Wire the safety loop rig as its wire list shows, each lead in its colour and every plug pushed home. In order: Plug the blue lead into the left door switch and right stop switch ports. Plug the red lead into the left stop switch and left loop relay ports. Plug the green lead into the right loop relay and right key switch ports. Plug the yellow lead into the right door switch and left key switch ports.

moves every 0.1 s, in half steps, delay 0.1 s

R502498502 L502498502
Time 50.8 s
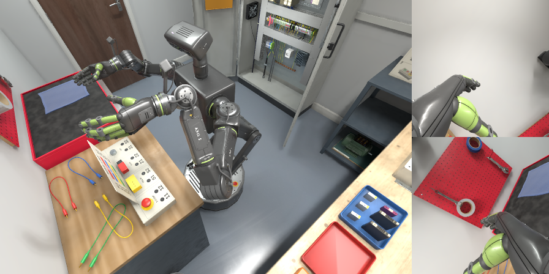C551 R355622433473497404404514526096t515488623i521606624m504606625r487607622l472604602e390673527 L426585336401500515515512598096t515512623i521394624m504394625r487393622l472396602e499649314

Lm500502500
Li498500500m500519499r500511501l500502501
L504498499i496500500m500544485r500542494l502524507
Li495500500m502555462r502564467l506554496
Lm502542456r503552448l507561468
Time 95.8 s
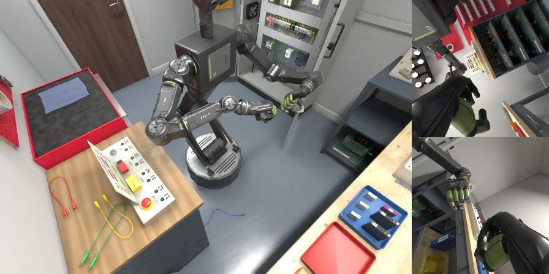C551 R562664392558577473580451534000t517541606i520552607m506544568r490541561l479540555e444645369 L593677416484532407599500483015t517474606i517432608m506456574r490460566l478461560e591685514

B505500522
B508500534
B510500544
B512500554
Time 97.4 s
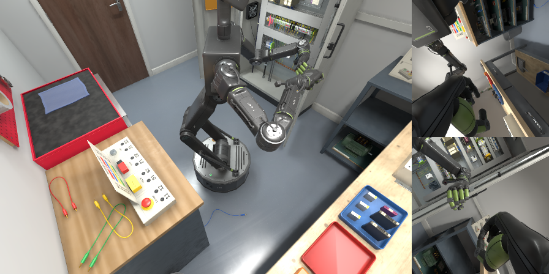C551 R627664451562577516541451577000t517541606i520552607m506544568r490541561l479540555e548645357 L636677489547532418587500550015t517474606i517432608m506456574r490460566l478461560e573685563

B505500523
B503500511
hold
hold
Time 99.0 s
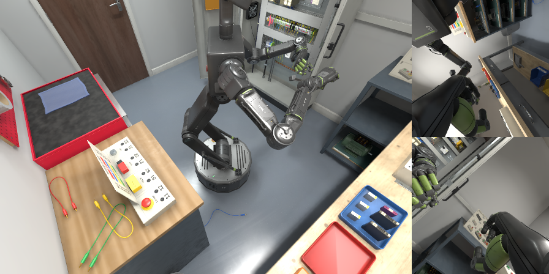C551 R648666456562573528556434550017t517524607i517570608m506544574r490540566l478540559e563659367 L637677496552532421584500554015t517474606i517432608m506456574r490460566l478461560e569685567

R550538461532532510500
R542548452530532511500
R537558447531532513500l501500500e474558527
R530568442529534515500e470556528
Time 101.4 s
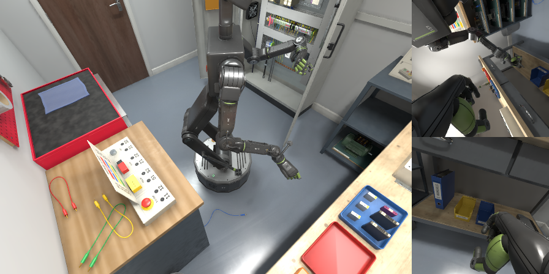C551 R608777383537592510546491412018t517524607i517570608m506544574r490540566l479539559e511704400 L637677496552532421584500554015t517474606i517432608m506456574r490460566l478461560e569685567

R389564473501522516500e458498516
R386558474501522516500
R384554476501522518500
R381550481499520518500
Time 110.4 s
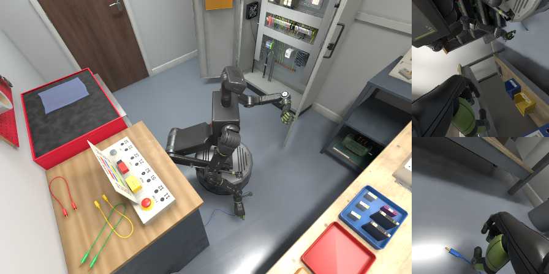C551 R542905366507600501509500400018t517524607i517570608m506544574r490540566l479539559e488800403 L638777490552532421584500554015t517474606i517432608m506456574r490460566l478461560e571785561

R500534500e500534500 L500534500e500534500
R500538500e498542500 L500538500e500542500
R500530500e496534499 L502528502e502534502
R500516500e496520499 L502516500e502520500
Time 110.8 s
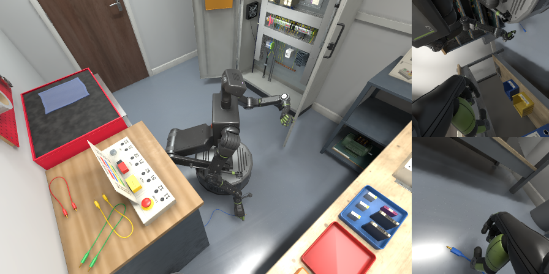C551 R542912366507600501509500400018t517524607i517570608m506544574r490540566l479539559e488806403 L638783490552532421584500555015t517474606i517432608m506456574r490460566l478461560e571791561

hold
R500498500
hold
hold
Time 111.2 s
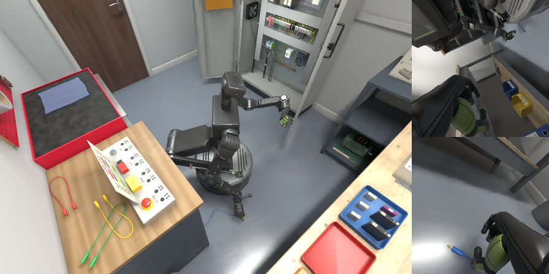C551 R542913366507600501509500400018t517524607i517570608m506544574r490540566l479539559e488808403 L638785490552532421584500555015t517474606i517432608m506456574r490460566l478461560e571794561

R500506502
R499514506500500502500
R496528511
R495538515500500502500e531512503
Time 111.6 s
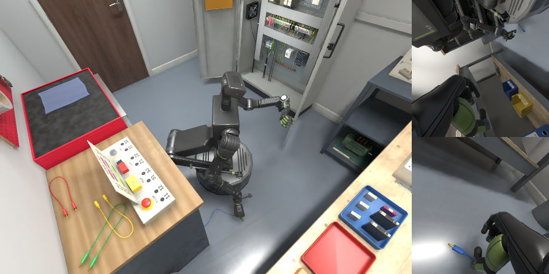C551 R542916367506600501509500400018t517524607i517570608m506544574r490540566l479539559e489809404 L638785490552532421584500554015t517474606i517432608m506456574r490460566l478461560e571794561

R493540518501500504500e536512496
R494538513499500504500e538512499
R496530511
R497520509500500502500
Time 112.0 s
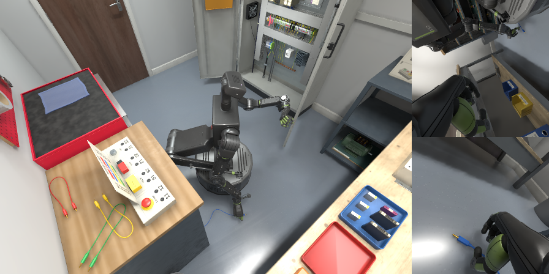C551 R540924370504600500509500400018t517524607i517570608m506544574r490540566l479539559e496812404 L638785490552532421584500555015t517474606i517432608m506456574r490460566l478461560e571793561

hold
hold
hold
R504512499t500505500i500495500
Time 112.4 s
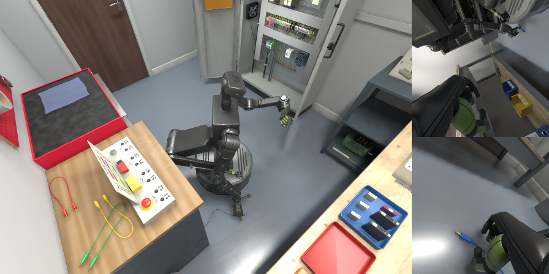C551 R540926371504600501509500400018t517524607i517570608m506544574r490540566l479539559e499813405 L638785490552532421584500554015t517474606i517432608m506456574r490460566l478461560e571793561

R506526499
R508534501
R508536501i500498500
R507530503t500499499i501498499
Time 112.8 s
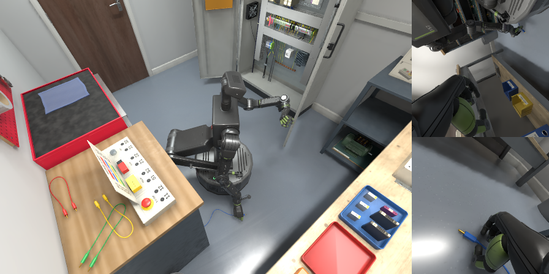C551 R541932371504600500509500400011t517528607i517566608m506544574r490540566l479539559e506815406 L638785490552532421584500554015t517474606i517432608m506456574r490460566l478461560e571793561

R502518502t500501500i500499500
R498510502t500499500i500498500
Rt500503500i500496500m500500498r500500498l500500498
Rt500504500m500500497r500500497
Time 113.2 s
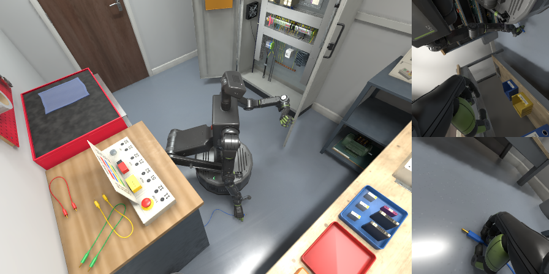C551 R542934370504600500509499400011t517528605i518564606m506544574r490540566l479539559e516816407 L638785490552532420584500554015t517474606i517432608m506456574r490460566l478461560e571793561

Rm500500497l501500497 L502500498
R499506506i500496500m500500497r500500497
R499504508m500500497r500500497l501501498
R499500508t500502501m500500497l500500498
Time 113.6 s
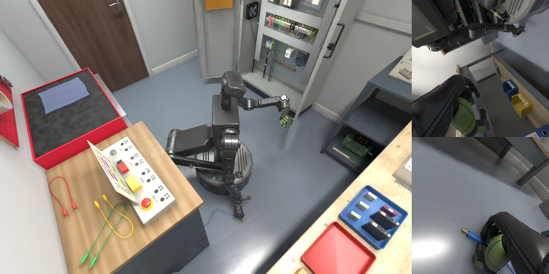C551 R542935370504600500509499400007t517531604i518562605m506544570r491540562l480539556e517816406 L638785490552532421584500554015t517474606i517432608m506456574r490460566l478461560e571793561

Rt500502501i500496501m500500497r500500497l500500498
Rt501502500m500500497l500500498
Rt501503500i501496500m500500497r500500497l500501498
Rm500500497r499501498l500501498
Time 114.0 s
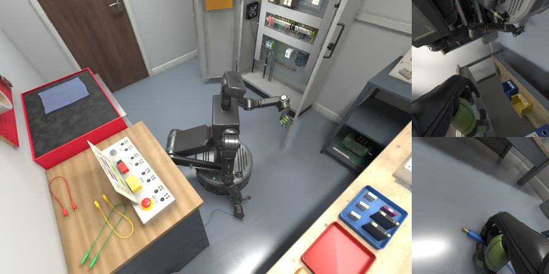C551 R542934370504600500509500400003t518534605i519559606m507544566r491540559l479540553e515816406 L638785490552532421584500554015t517474606i517432608m506456574r490460566l478461560e571793561

Rt500503500i500496500m500501498
Rm500501498r500501499l500501499
Rt500503499r500501499l500501499
Ri501496500
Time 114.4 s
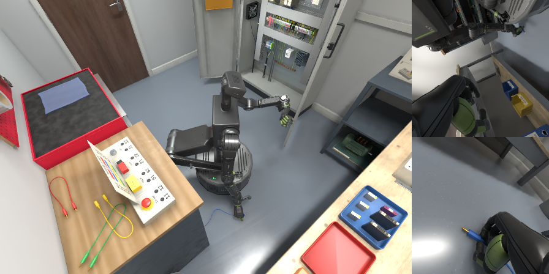C551 R542934370504600500509500400000t518535605i519557606m507545563r490541557l479541552e515816406 L638785490552532421584500554015t517474606i517432608m506456574r490460566l478461560e571793561

Rt501503499r500501499
Rr500501499
Rt500503499
R501498504r499502499
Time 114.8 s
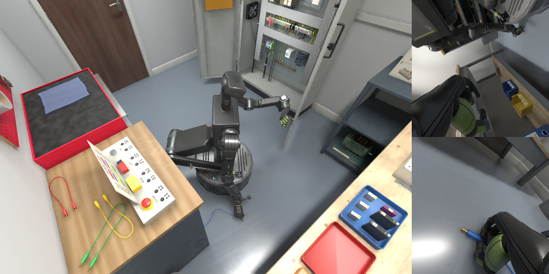C551 R542934370504600500509500400000t518536605i519556606m507545563r490542556l478541551e515816406 L638785490552532421584500554015t517474606i517432608m506456574r490460566l478461560e571793561

R501492504
R500484502i500496499
R500474500t501502500i500498500m500500501r500500501
R499468496m500500502r500499502l500500502
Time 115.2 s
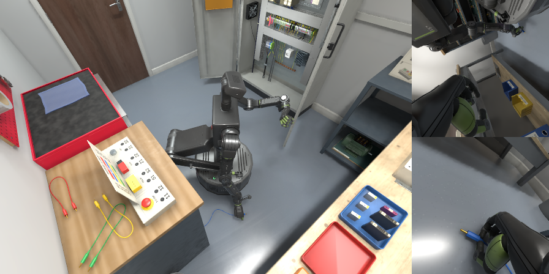C551 R542932371504600501509500400000t518536605i519555607m507545563r490543556l478542551e511815406 L638785490552532421584500554015t517474606i517432608m506456574r490460566l478461560e571793561

R499462494t500501500m500499503r500499503l501499502
R502452489m500499503r500499503l501499502
R503446485m500500503l501499502
R505442483
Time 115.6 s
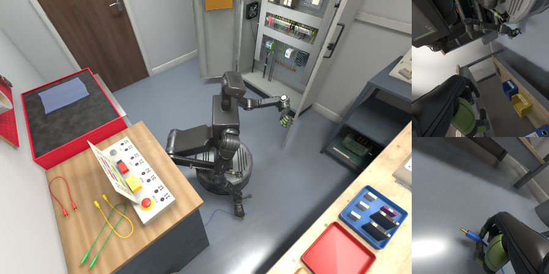C551 R542923369503600501509500400000t518535606i519556608m506544566r490542559l479541553e499813405 L638785490552532421584500554015t517474606i517432608m506456574r490460566l478461560e571793561

R505446483
R504458487
R503472491
R501486496
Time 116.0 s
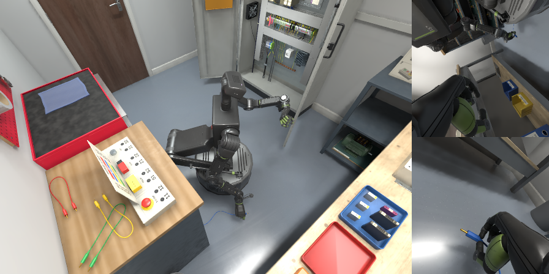C551 R543913366503600501509500400000t518535606i519556608m506544567r490542560l479540554e490809402 L638785490552532421584500554015t517474606i517432608m506456574r490460566l478461560e571793561

hold
hold
hold
hold
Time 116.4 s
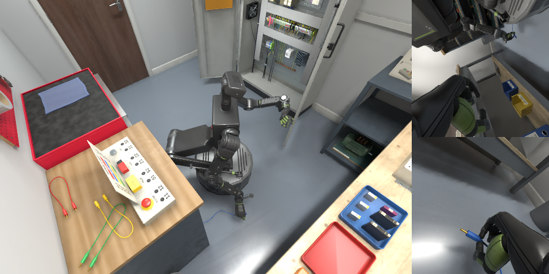C551 R543912366503600501509500400000t518535606i519556608m506544567r490542560l479540554e489808402 L638785490552532421584500554015t517474606i517432608m506456574r490460566l478461560e571793561

hold
hold
hold
hold
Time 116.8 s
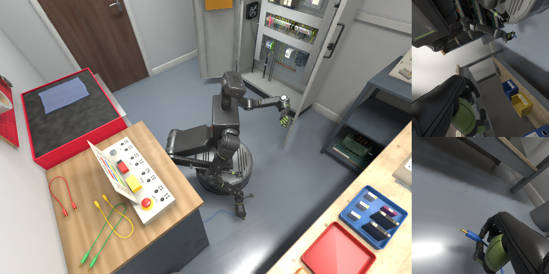C551 R543912366504600501509500400000t518535606i519556608m506544567r490542560l479540554e489808402 L638785490552532421584500554015t517474606i517432608m506456574r490460566l478461560e571793561

hold
hold
hold
hold
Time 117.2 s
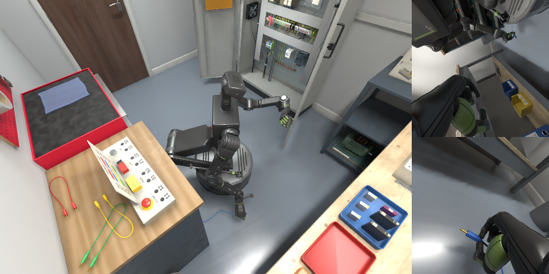C551 R543912366504600501509500400000t518535606i519556608m506544567r490542560l479540554e489808402 L638785490552532421584500554015t517474606i517432608m506456574r490460566l478461560e571793561

R500498500 L500498500
R500494500 L500494500
R500486500e500488498 L502488500e500488500
R500480500e502478498 L502480502e500478500
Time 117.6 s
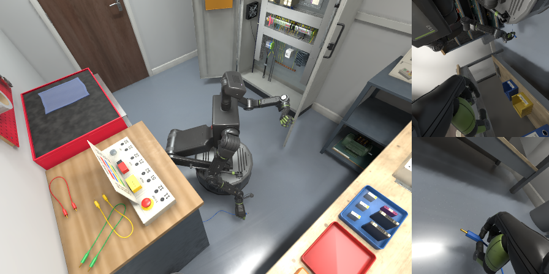C551 R543912366504600501509500400000t518535606i519556608m506544567r490542560l479540554e488808402 L638785490552532421584500555015t517474606i517432608m506456574r490460566l478461560e571793561

R500474500e504472499 L502474500e498472500
R500468500e502470500 L500472500e498470500
R500462500e500464500 L500464500e500464500
R500456500e498460500 L500458502e500460500
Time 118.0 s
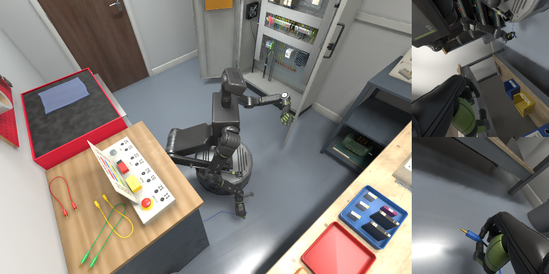C551 R543905366504600501509500400000t518535606i519556608m506544567r490542560l479540554e488802401 L638778490552532421584500554015t517474606i517432608m506456574r490460566l478461560e571788561

R500450500e496456499 L502450500e502456500
R500448500e496454499 L502448500e504454501
R500452500e498456498 L500452500e502456500
R500456500e500458500 L500456500e500458500
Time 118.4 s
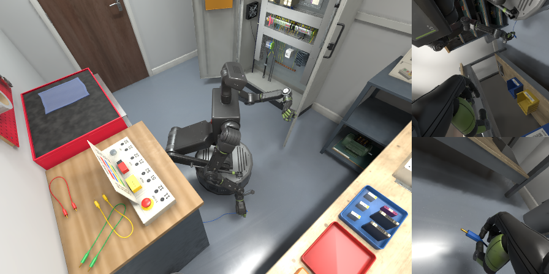C551 R543895366504600500509500400000t518535606i519556608m506544567r490542560l479540554e487793401 L638768490552532421584500555015t517474606i517432608m506456574r490460566l478461560e572778561

R500458500e500458500 L502460500e500458500
R500458500e502458500 L502460500e500458500
R500454500e500458500 L500456502e500458500
R502456500e500458500 L500458500e500458500
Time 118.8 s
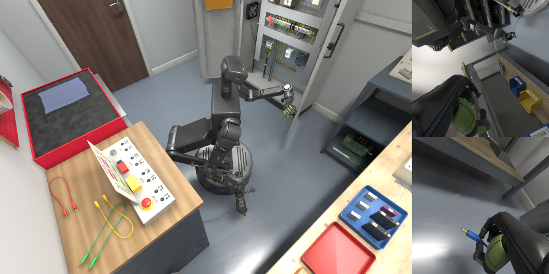C551 R543885366503600501509500400000t518535606i519556608m506544567r490542560l479540554e487783401 L638759490552532421584500555015t517474606i517432608m506456574r490460566l478461560e572769561

R500458500e500458500 L500458500e500458500
R500460500e502460500 L502460500e500458500
R500458500e500458500 L502458502e500458500
R500458500e502460500 L500458500e500458500
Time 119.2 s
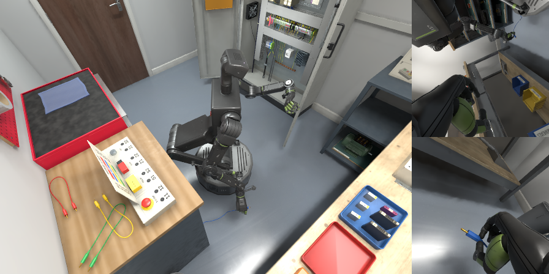C551 R543876366503600501509500400000t518535606i519556608m506544567r490542560l479540554e487774401 L638749490552532421584500554015t517474606i517432608m506456574r490460566l478461560e572760561

R500456500e500458500 L500456500e500458500
R500456500e500458500 L500458500e500458500
R500458500e502458500 L502460502e500458500
R500456500e500458500 L502458500e500458500
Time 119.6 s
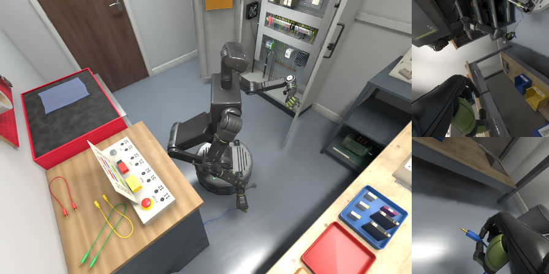C551 R543867366503600501509500400000t518535606i519556608m506544567r490542560l479540554e487765401 L638740490552532421584500554015t517474606i517432608m506456574r490460566l478461560e572751561

R502456500e500458500 L500458500e500458500
R500458500e502460500 L500458500e500460500
R500460500e502460500 L500460500e500460500
R500458500e500460500 L502456500e500458500
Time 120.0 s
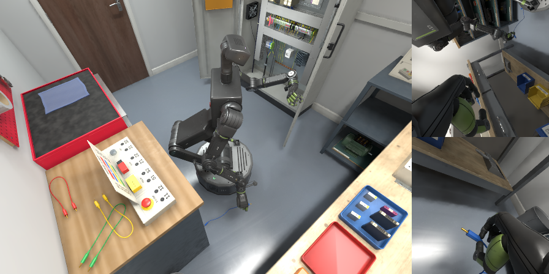C551 R543858366503600501509500400000t518535606i519556608m506544567r490542560l479540554e487756401 L638731490552532421584500555015t517474606i517432608m506456574r490460566l478461560e572741561

R500458500e500460500 L502458500e500458500
R500458500e502460500 L500460502e500460500
R500458500e500460500 L500458502e500460500
R502458500e500460500 L500458500e500460500
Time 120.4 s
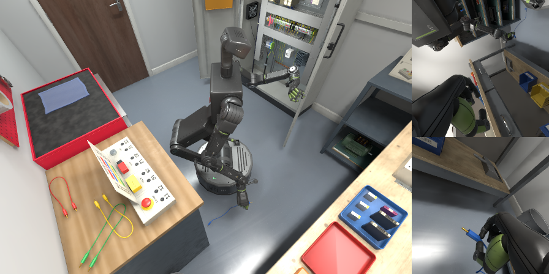C551 R543849366503600501509500400000t518535606i519555608m506544567r490542560l479540554e487747401 L638722490552532421584500555015t517474606i517432608m506456574r490460566l478461560e572732561

R500460500e502460502 L500460500e500460500
R500458502e502460502 L500460500e500460500
R500458502e500458500 L502458500e500458500
R500458500e500458500 L500458500e500458500
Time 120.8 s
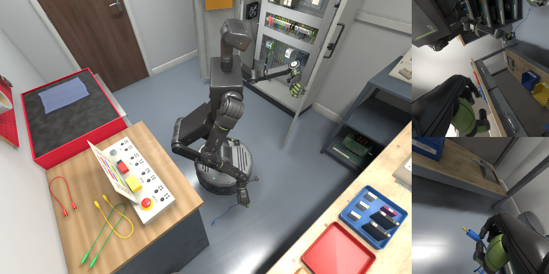C551 R543840366504600501509500400000t518535606i519555608m506544567r490542560l479540554e487738401 L638713490552532421584500555015t517474606i517432608m506456574r490460566l478461560e572724561

R500456498e500458498 L500456500e500458500
R500456500e500458500 L500458502e500460500
R500456500e500458500 L500458500e500458500
R500458500e502458500 L500458500e500458500
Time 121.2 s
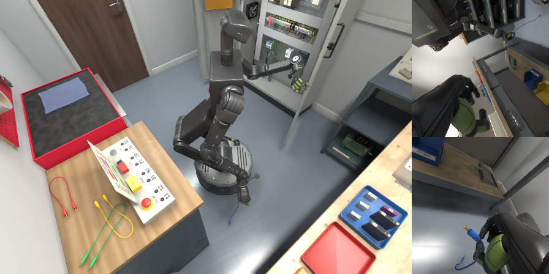C551 R543831366503600501509500400000t518535606i519555607m506544567r490542560l479540554e487729401 L638704490552532421584500555015t517474606i517432608m506456574r490460566l478461560e572714561

R500456500t500502500r500500501e500458500 L500456500e500458500
R500458500i500499500e500458500 L500456502e500458500
R500458500t500504501i500497501m500499507r500498506l500499505e502458500 L500458500e500458500
R500458502t500504501e502458500 L500458500e500458500
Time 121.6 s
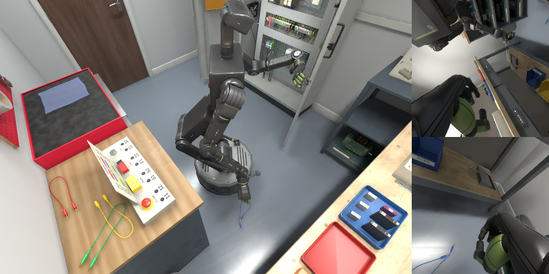C551 R543822366503600501509500400000t518538606i519553607m507544568r490542561l479540555e487720401 L638695490552532421584500555015t517474606i517432608m506456574r490460566l478461560e572705561

R500462500t500504501e504460501 L500462500e498460498
R500468500t500500499e509462503 L500468500e496462499
R500502500t500502498i500496498m500500499r500501499l500500499e507498503 L500502500e498498498
Rm500500497r500500497l500500498e494522499 Le502522502
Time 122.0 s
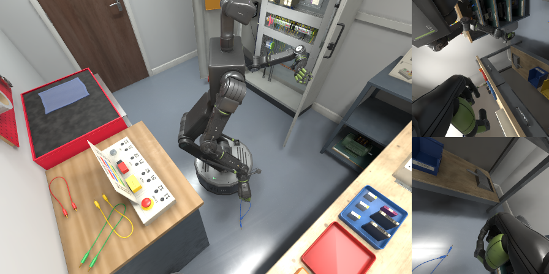C551 R543815366503600500509500400000t517540607i519552609m507543574r490540566l479539559e488711401 L638688490552532421584500554015t517474606i517432608m506456574r490460566l478461560e571696561

Ri501497498r500500497l501500497 L498508500
Rm500500497r500500497
Rm500500497r500501498l501501498
Rr500501498
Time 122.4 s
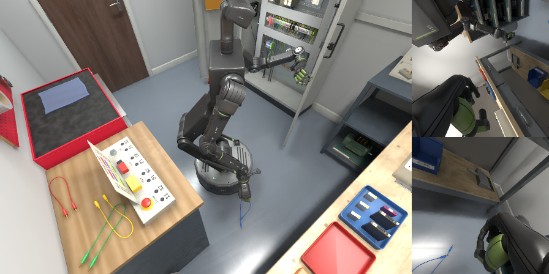C551 R543817366503600501509500400000t517540606i520551608m507543571r490540562l479539556e487714401 L638690490552532421584500554015t517474606i517432608m506456574r490460566l478461560e572699561

R500490502l500501499e502490500 L500490500e500490500
R500474500e500474500 L500474500e500474500
R500458500e500460498 L500458500e500462500
R500456500i500498499m500501499e500456500 L500456500e500458500
